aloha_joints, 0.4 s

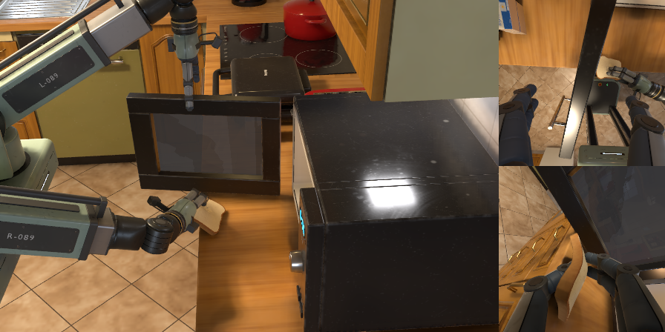R joints -19 64 19 83 -48 -81, 493 179 56, 29 89 -37, 49 19 85, 5, tips 0 -10 145, 12 11 146, -12 11 146. L joints 17 115 93 0 -115 73, 495 304 306, 0 0 -100, 0 -100 0, 126, tips 0 75 145, 12 -74 147, -12 -74 147. Torso joints 715. Camera 591 -953 904, 3 84 -55, 100 -5 -3
[0.291, 2.006, 0.093, 0.000, -2.006, 1.280, 1.00, 0.000, 0.075, 0.145, 0.012, -0.074, 0.147, -0.012, -0.074, 0.147, -0.340, 1.125, 0.019, 1.456, -0.839, -1.421, 0.04, 0.000, -0.010, 0.145, 0.012, 0.011, 0.146, -0.012, 0.011, 0.146, 0.715]

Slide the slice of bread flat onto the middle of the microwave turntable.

[0.291, 2.006, 0.093, 0.000, -2.006, 1.280, 1.00, 0.000, 0.075, 0.145, 0.012, -0.074, 0.147, -0.012, -0.074, 0.147, -0.338, 1.209, 0.018, 1.397, -0.805, -1.028, 0.02, 0.000, -0.009, 0.145, 0.012, 0.010, 0.146, -0.012, 0.010, 0.145, 0.715]
